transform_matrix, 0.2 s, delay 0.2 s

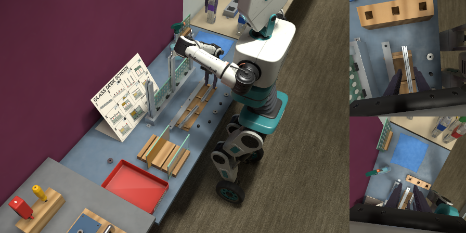R 440 -291 1118, 0 0 -100, -97 -25 0, 39. L 300 -45 793, 0 0 -100, -100 1 0, 40. Base. Camera -170 1227 2108, 31 -56 -77, -87 -48 -1
right matrix: 0.252 -0.968 -0.002 0.440 -0.968 -0.252 0.003 -0.291 -0.003 0.002 -1.000 1.118; gripper: 0.039
left matrix: -0.007 -1.000 0.002 0.300 -1.000 0.007 0.001 -0.045 -0.001 -0.002 -1.000 0.793; gripper: 0.040
base: 0.000 0.000 0.000

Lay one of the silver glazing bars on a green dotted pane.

right matrix: 0.252 -0.968 -0.003 0.440 -0.968 -0.252 0.003 -0.291 -0.004 0.002 -1.000 1.118
left matrix: -0.007 -1.000 0.003 0.300 -1.000 0.007 -0.001 -0.045 0.001 -0.003 -1.000 0.786
